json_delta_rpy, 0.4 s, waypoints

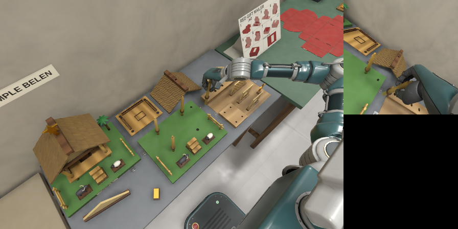R 525 -300 189, 0 0 -100, 100 -1 0, 5, tips 15 36 124, 24 56 125, 6 56 125, -10 40 57, -21 38 54. Base. Camera 213 198 897, 39 -33 -86, -67 -74 -2

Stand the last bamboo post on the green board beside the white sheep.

{"arm": {"position": {"x": -60.2, "y": 114.0, "z": -9.5}, "rotation": {"roll": 0.1, "pitch": 0.2, "yaw": 0.0}, "grip": 0.00, "thumb": {"thumb_x": 1.0, "thumb_y": 10.3, "thumb_z": -3.3}, "index": {"index_x": -1.5, "index_y": -5.7, "index_z": -2.0}, "middle": {"middle_x": -0.1, "middle_y": -5.0, "middle_z": -2.2}, "ring": {"ring_x": -0.4, "ring_y": 0.4, "ring_z": 0.1}, "little": {"little_x": 0.5, "little_y": 0.6, "little_z": 0.0}}, "base": {"forward": -0.1, "left": 0.1, "turn_left": 0.0}}
